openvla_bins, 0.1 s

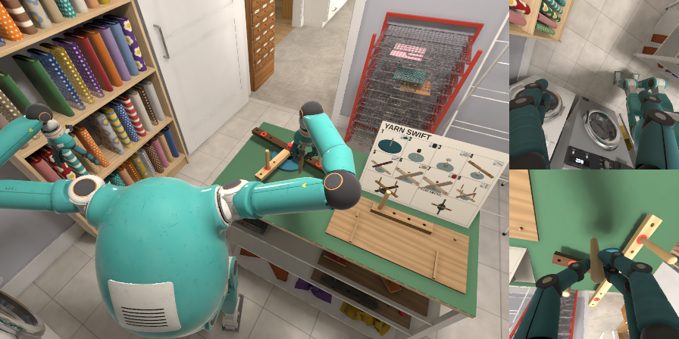R 185 -51 1026, 4 53 85, -96 -20 17, 5, tips 0 -12 145, 12 13 147, -12 7 146. L -702 -29 1064, 5 66 75, 100 0 -7, 126, tips 0 75 145, 12 -74 147, -12 -74 147. Base. Camera 955, -5 -66 -75

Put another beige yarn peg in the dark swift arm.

128 128 128 128 128 128 0 128 128 128 128 128 128 128 128 128 128 128 128 128 128 128 255 128 128 128 128 128 128 128 128 128 131 134 129
